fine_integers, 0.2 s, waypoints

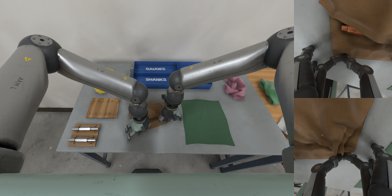R 437 -113 16, -1 1 -100, 38 -92 -1, 0, tips 0 -10 143, 23 77 145, 0 7 143, -23 77 145. L 377 29 16, 0 -2 -100, 34 -94 1, 0, tips 0 7 143, 23 -78 145, 0 -5 144, -23 -78 145. Base. Head 0 54. Camera 128 -1 666, 58 0 -81, 0 -100 0
43694,-11287,1614,-30695,-6061,145,0,0,-1008,14273,2303,7731,14497,0,676,14315,-2303,7748,14483,37683,2939,1625,30807,5356,-57,0,0,687,14254,2303,-7776,14516,0,-525,14369,-2303,-7761,14474,0,0,0,-7,9487

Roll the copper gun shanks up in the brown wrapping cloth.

43683,-11303,1422,-30704,-6068,162,0,0,-74,13841,2303,7801,14506,0,-667,13675,-2303,7817,14493,37738,2966,2346,30805,5363,-70,0,0,147,14013,2303,-8092,14383,0,475,13971,-2303,-8116,14320,10,0,1,-26,9487
